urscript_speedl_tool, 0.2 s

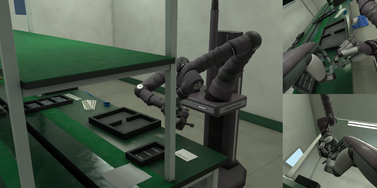R 153 579 1440, -33 0 -94, -1 -100 0, 0, tips 18 33 121, 17 48 123, 7 38 65, -9 36 57, -23 36 52. L 149 567 1429, 1 100 7, 94 2 -34, 3, tips 17 -28 121, 17 -55 123, 7 -37 68, -9 -35 59, -22 -35 53. Camera 671, -1 29 96, 100 2 0

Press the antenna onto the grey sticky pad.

speedl(in_tool([0.000, 0.000, 0.000, 0.00, 0.00, 0.00]), a=5) # right
rq_move(255) # right
set_thumb([0.000, 0.000, 0.000]) # right
set_index([0.000, 0.000, 0.000]) # right
set_middle([0.000, 0.000, 0.000]) # right
set_ring([0.000, 0.000, 0.000]) # right
set_little([0.000, 0.000, 0.000]) # right
speedl(in_tool([0.002, -0.011, 0.046, 0.10, -0.04, 0.44]), a=5) # left
rq_move(254) # left
set_thumb([0.000, 0.000, 0.000]) # left
set_index([0.000, 0.000, 0.000]) # left
set_middle([0.000, 0.000, 0.000]) # left
set_ring([0.000, 0.000, 0.000]) # left
set_little([0.000, 0.000, 0.000]) # left
